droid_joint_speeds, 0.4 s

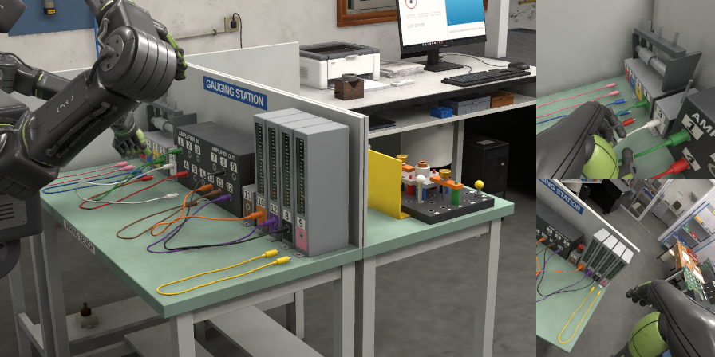R joints 142 50 -78 120 111 -105 75, 302 -158 441, 0 -1 -100, 100 0 0, 96, tips 15 -12 123, 21 106 124, 4 106 125, -13 107 122, -28 104 102. L joints 105 63 -123 99 -132 73 -32, 551 458 97, 50 -8 -86, -3 -100 7, 7, tips 17 -31 106, 18 -63 108, 7 -43 74, -10 -40 66, -21 -39 60. Torso joints 379. Base. Camera -256 -1489 710, 49 81 -31, 85 -53 -3

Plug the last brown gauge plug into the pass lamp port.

[0.01, -0.05, -0.01, -0.01, 0.00, 0.00, 0.03, 0.00, 0.000, 0.000, 0.000, 0.000, 0.000, 0.000, 0.000, 0.000, 0.000, 0.000, 0.000, 0.000, 0.000, 0.000, 0.000, -0.01, 0.02, 0.00, -0.02, 0.00, -0.03, -0.02, 0.93, 0.000, 0.000, 0.000, 0.000, 0.000, 0.000, 0.000, 0.000, 0.000, 0.000, 0.000, 0.000, 0.000, 0.000, 0.000, 0.000, 0.000, -0.221, 0.002]
